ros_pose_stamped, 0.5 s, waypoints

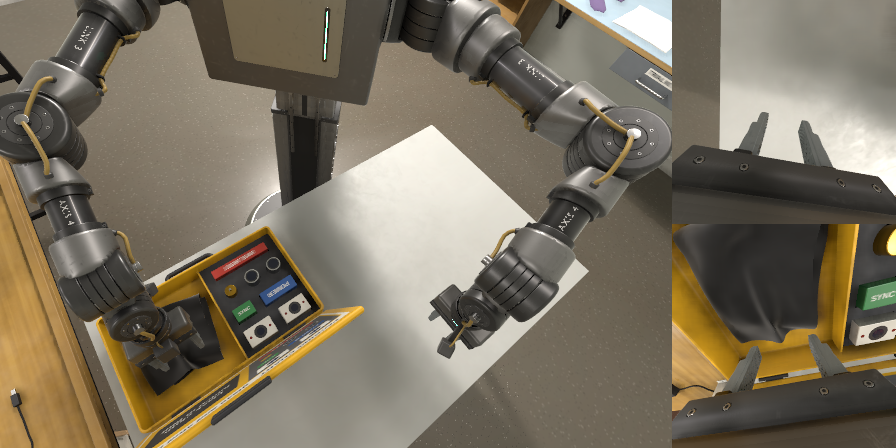R 666 -116 101, 17 17 -97, -71 71 0, 66. L 529 421 150, 0 -1 -100, -71 -71 1, 43. Camera 720 153 875, -48 0 -88, -15 98 9
right_pose: {position: {x: 0.6664, y: -0.1160, z: 0.1012}, orientation: {x: -0.379, y: 0.918, z: 0.045, w: 0.110}}
right_gripper: {position: 0.0664}
left_pose: {position: {x: 0.5289, y: 0.4212, z: 0.1505}, orientation: {x: 0.924, y: -0.382, z: 0.000, w: 0.003}}
left_gripper: {position: 0.0430}

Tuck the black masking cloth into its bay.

right_pose: {position: {x: 0.6680, y: -0.1185, z: 0.0898}, orientation: {x: -0.379, y: 0.918, z: 0.045, w: 0.110}}
left_pose: {position: {x: 0.5289, y: 0.4206, z: 0.1507}, orientation: {x: 0.924, y: -0.382, z: 0.000, w: 0.002}}
